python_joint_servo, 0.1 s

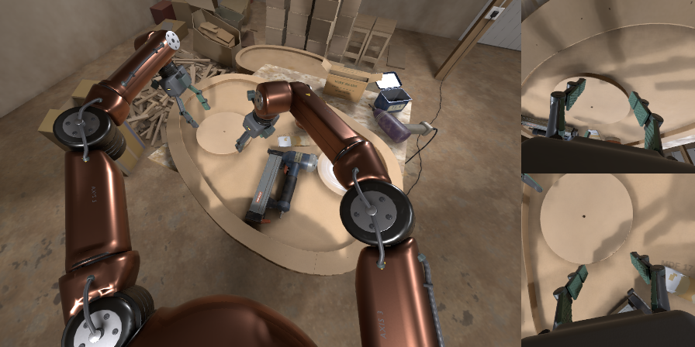R joints 131 11 -106 37 -43 64 -21, 748 277 66, 14 34 -93, 92 -39 0, 96. L joints 112 74 -90 45 127 -93 -86, 782 523 67, 5 -37 -93, 99 14 0, 97. Torso joints 98. Camera 315 30 644, 47 22 -85, 43 -90 0
right.servo_j([2.292, 0.187, -1.858, 0.646, -0.755, 1.116, -0.373])
right.gripper.move(0.096)
left.servo_j([1.959, 1.298, -1.571, 0.789, 2.222, -1.621, -1.498])
left.gripper.move(0.097)
torso.move(0.098)

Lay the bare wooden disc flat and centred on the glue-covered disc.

right.servo_j([2.304, 0.194, -1.842, 0.699, -0.761, 1.104, -0.380])
left.servo_j([1.951, 1.343, -1.561, 0.828, 2.218, -1.645, -1.552])
